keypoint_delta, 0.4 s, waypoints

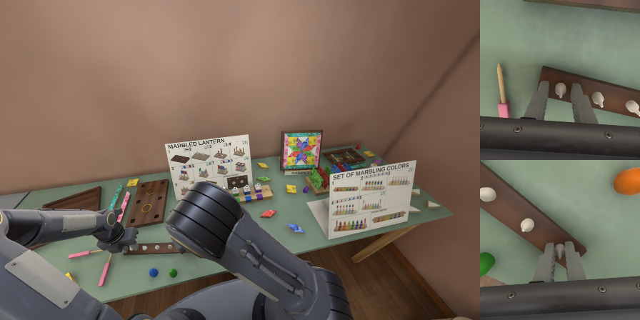R -187 711 252, 0 100 0, 67 0 74, 13. L -447 709 242, 0 100 0, 98 0 21, 29. Base. Camera 735, 0 67 74, 100 0 0

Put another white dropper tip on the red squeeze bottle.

R500501500503499503497499497 L501500501479501495520501504 B500500500
